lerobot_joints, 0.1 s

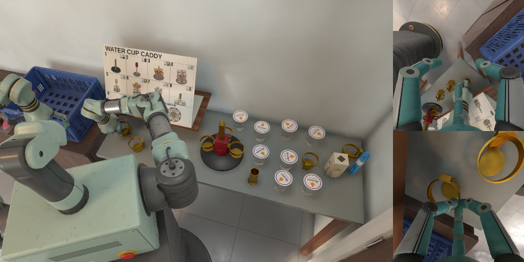R joints 74 -1 -99 64 -142 95 80, 564 29 843, 18 -14 -97, -78 59 -22, 0, tips 0 -9 146, 5 4 145, -7 4 146. L joints 99 45 -99 106 -117 104 70, 485 230 1039, 0 0 -100, 73 68 0, 73, tips 0 45 147, 38 -22 146, -39 -22 147. Torso joints 429. Base. Camera -241 -244 1859, 57 -7 -82, -22 -97 -7
{"right_j1.pos": 74.4, "right_j2.pos": -1.3, "right_j3.pos": -99.2, "right_j4.pos": 64.2, "right_j5.pos": -141.9, "right_j6.pos": 94.7, "right_j7.pos": 79.8, "right_grip.pos": 0, "right_thumb_x.pos": 0.0, "right_thumb_y.pos": -9.1, "right_thumb_z.pos": 145.7, "right_index_x.pos": 5.1, "right_index_y.pos": 3.8, "right_index_z.pos": 144.8, "right_middle_x.pos": -6.5, "right_middle_y.pos": 4.1, "right_middle_z.pos": 145.6, "left_j1.pos": 99.4, "left_j2.pos": 45.2, "left_j3.pos": -99.0, "left_j4.pos": 106.0, "left_j5.pos": -116.8, "left_j6.pos": 103.7, "left_j7.pos": 70.5, "left_grip.pos": 52, "left_thumb_x.pos": 0.0, "left_thumb_y.pos": 44.7, "left_thumb_z.pos": 146.6, "left_index_x.pos": 38.4, "left_index_y.pos": -22.3, "left_index_z.pos": 146.3, "left_middle_x.pos": -38.9, "left_middle_y.pos": -22.5, "left_middle_z.pos": 146.5, "t1.pos": 429.3, "forward.pos": 0.0, "left.pos": 0.0, "turn_left.pos": 0.0}

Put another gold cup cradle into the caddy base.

{"right_j1.pos": 79.6, "right_j2.pos": 6.3, "right_j3.pos": -100.6, "right_j4.pos": 83.3, "right_j5.pos": -141.3, "right_j6.pos": 96.5, "right_j7.pos": 76.5, "right_grip.pos": 0, "right_thumb_x.pos": 0.0, "right_thumb_y.pos": 2.8, "right_thumb_z.pos": 139.1, "right_index_x.pos": -6.9, "right_index_y.pos": -5.2, "right_index_z.pos": 136.8, "right_middle_x.pos": 8.2, "right_middle_y.pos": -5.1, "right_middle_z.pos": 135.5, "left_j1.pos": 99.4, "left_j2.pos": 45.1, "left_j3.pos": -99.0, "left_j4.pos": 106.1, "left_j5.pos": -116.8, "left_j6.pos": 103.7, "left_j7.pos": 70.5, "left_grip.pos": 52, "left_thumb_x.pos": 0.0, "left_thumb_y.pos": 44.8, "left_thumb_z.pos": 146.6, "left_index_x.pos": 38.6, "left_index_y.pos": -22.4, "left_index_z.pos": 146.3, "left_middle_x.pos": -39.3, "left_middle_y.pos": -22.5, "left_middle_z.pos": 146.3, "t1.pos": 429.3, "forward.pos": 0.0, "left.pos": 0.0, "turn_left.pos": 0.0}
